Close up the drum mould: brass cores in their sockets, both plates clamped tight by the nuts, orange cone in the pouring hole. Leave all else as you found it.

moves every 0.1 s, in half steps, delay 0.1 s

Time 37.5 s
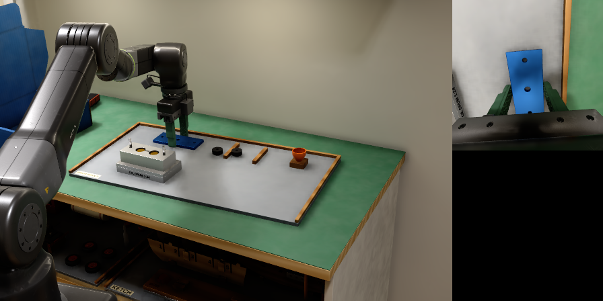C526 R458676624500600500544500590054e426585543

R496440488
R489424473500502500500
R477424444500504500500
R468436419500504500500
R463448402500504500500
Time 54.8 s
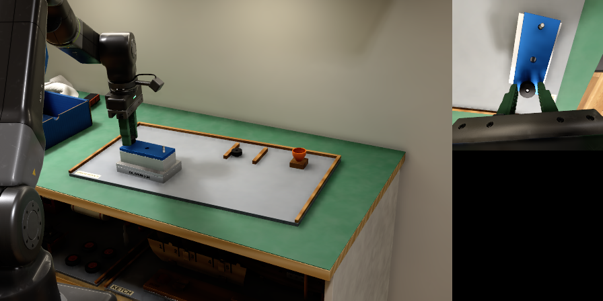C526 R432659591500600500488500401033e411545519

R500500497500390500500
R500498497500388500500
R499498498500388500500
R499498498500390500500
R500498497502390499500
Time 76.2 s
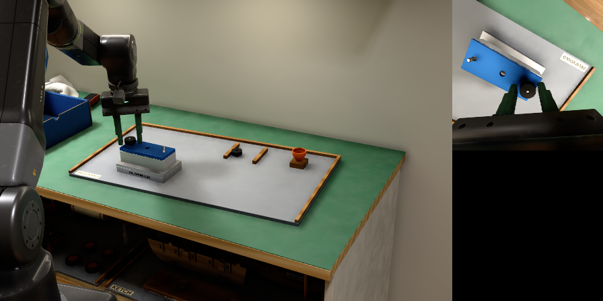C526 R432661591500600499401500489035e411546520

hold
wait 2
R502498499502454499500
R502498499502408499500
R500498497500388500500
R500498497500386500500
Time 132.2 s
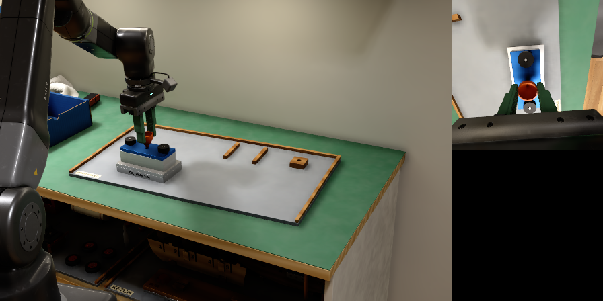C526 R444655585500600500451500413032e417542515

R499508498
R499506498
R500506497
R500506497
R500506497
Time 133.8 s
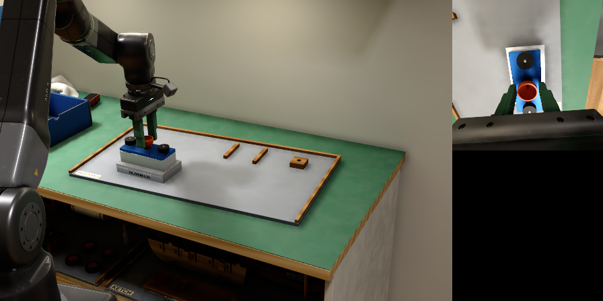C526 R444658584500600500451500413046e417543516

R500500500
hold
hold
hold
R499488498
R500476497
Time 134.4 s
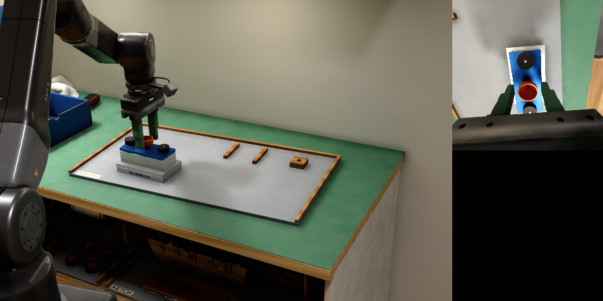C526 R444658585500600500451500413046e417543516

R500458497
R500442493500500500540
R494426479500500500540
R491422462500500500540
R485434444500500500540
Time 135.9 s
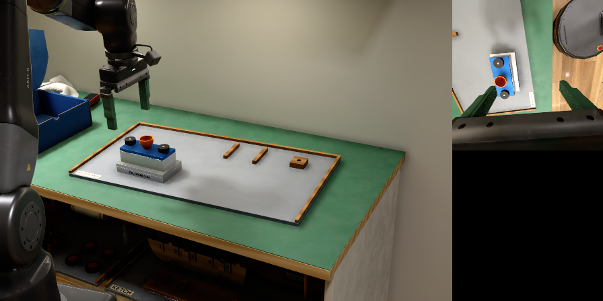C526 R438633565500600500451500413110e412525491

hold
hold
hold
hold
hold
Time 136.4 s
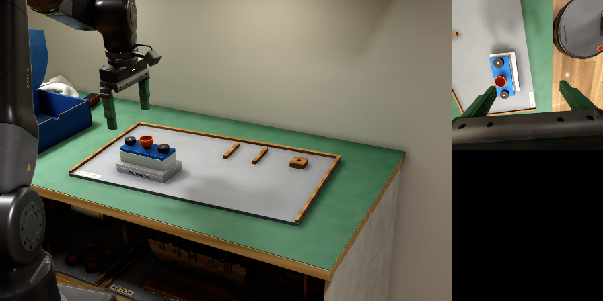C526 R438633565500600500451500413110e412525491

hold
hold
hold
hold
hold
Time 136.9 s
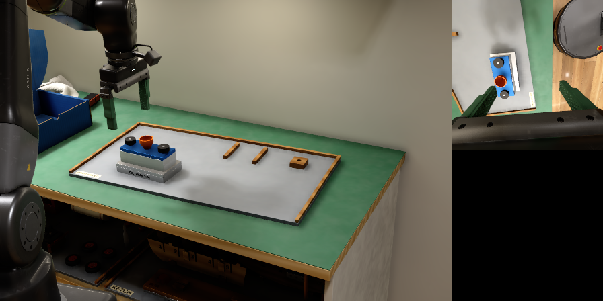C526 R438633565500600500451500413110e412525491

done
